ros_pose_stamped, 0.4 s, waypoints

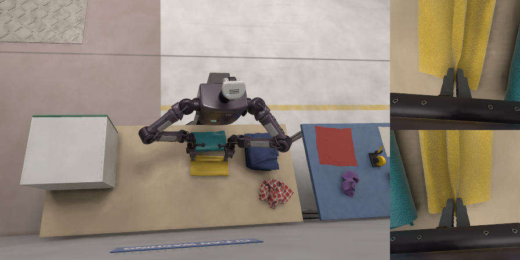R 303 -147 866, 51 13 -85, 86 -3 51, 4. L 317 105 865, 51 -14 -85, -86 3 -52, 4. Base. Camera 697 -346 2686, -32 12 -94, 5 99 10
right_pose: {position: {x: 0.3033, y: -0.1467, z: 0.8658}, orientation: {x: 0.676, y: 0.684, z: 0.236, w: 0.142}}
right_gripper: {position: 0.0044}
left_pose: {position: {x: 0.3170, y: 0.1054, z: 0.8648}, orientation: {x: -0.657, y: 0.702, z: -0.235, w: 0.143}}
left_gripper: {position: 0.0045}
base: {forward: 0.0000, left: 0.0000, turn_left: 0.000}

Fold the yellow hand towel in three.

right_pose: {position: {x: 0.3034, y: -0.1469, z: 0.8622}, orientation: {x: 0.674, y: 0.683, z: 0.242, w: 0.147}}
right_gripper: {position: 0.0027}
left_pose: {position: {x: 0.3167, y: 0.1053, z: 0.8616}, orientation: {x: -0.655, y: 0.701, z: -0.241, w: 0.148}}
left_gripper: {position: 0.0024}
base: {forward: 0.0000, left: 0.0002, turn_left: 0.000}
